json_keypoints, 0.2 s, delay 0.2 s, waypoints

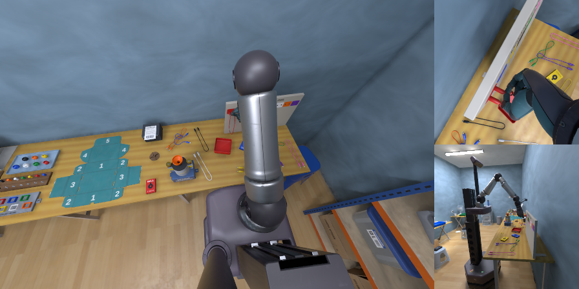R 606 -15 225, 28 59 -76, 13 -81 -57, 0, tips 18 41 106, 19 53 107, 6 44 65, -10 42 58, -22 41 52. Base. Camera 9 147 901, 51 -5 -86, -10 -99 0
{"arm": {"points": [573.2, -85.4, 315.9, 605.1, -7.0, 230.2, 607.7, -23.1, 218.8], "thumb": [18.0, 40.6, 105.6], "index": [18.9, 53.2, 107.5], "middle": [6.4, 44.3, 65.1], "ring": [-9.8, 42.1, 58.3], "little": [-21.6, 41.0, 52.5]}, "base": [0.0, 0.0, 0.000]}

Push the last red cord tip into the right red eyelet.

{"arm": {"points": [551.0, -103.2, 335.8, 582.3, -19.7, 253.9, 586.7, -46.2, 235.1], "thumb": [17.7, 27.6, 106.9], "index": [17.5, 66.3, 107.4], "middle": [6.4, 43.0, 72.6], "ring": [-9.8, 40.4, 64.0], "little": [-21.4, 39.3, 57.8]}, "base": [-1.0, 0.2, 0.000]}
